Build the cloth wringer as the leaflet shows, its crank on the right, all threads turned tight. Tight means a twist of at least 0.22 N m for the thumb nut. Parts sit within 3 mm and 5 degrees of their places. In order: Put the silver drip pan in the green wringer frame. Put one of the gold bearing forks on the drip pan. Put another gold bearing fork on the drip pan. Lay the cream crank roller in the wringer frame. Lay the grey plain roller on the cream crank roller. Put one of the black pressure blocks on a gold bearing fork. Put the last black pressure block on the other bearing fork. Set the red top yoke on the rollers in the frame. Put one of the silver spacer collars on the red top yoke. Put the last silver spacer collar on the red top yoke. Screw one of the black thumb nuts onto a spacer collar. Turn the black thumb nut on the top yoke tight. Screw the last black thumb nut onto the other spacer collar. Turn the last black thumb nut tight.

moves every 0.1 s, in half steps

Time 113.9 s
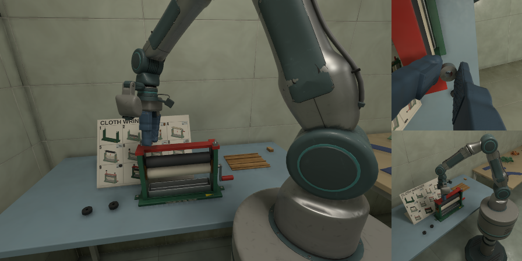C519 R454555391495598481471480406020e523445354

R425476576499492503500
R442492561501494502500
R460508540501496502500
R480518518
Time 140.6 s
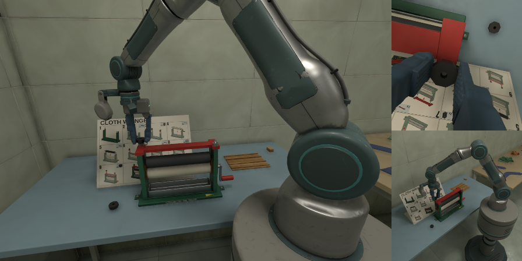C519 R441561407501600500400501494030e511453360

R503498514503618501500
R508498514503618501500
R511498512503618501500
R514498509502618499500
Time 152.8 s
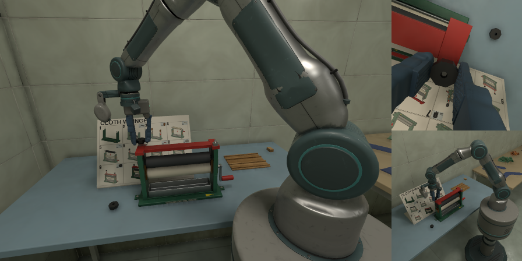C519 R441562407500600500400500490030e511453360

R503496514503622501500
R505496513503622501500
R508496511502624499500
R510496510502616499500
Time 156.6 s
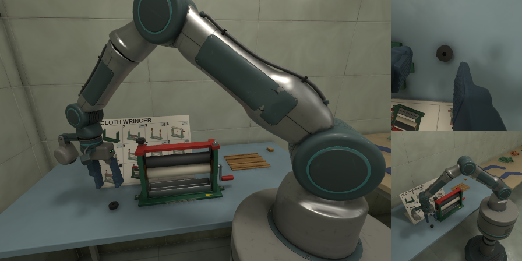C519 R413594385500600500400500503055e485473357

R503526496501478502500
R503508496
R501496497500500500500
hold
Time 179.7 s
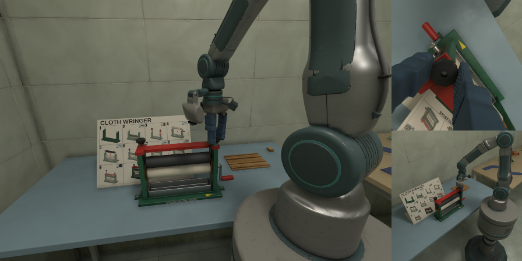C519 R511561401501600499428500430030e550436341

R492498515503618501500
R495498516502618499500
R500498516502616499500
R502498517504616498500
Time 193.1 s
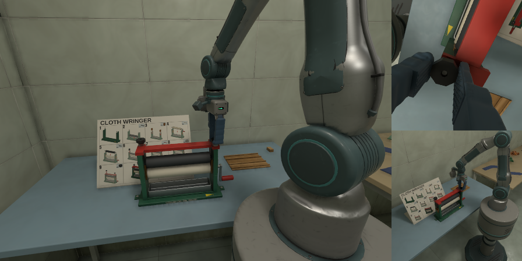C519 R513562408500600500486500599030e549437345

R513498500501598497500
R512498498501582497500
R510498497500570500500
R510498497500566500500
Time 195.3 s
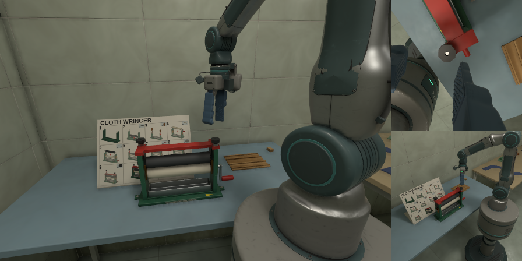C519 R517541408500600500561500580060e556435332

R499488498
hold
hold
hold
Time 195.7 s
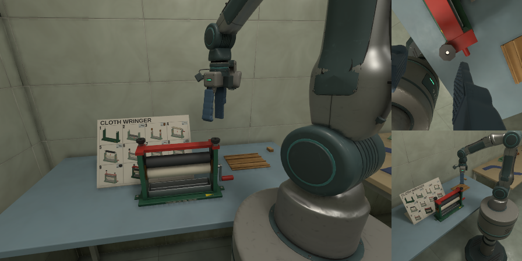C519 R517540408500600500561500580060e556435332

hold
hold
hold
hold
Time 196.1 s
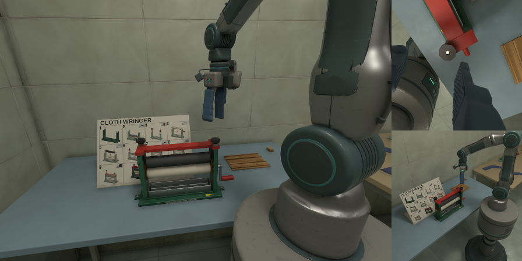C519 R517540408500600500560500580060e556435332

hold
hold
hold
hold
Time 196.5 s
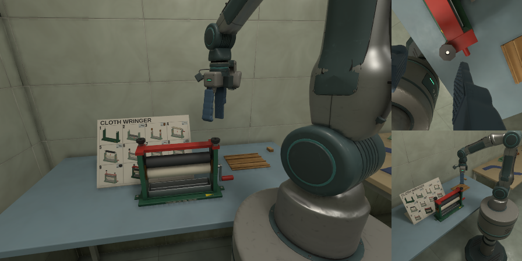C519 R517540408500600500560500580060e556435332

done
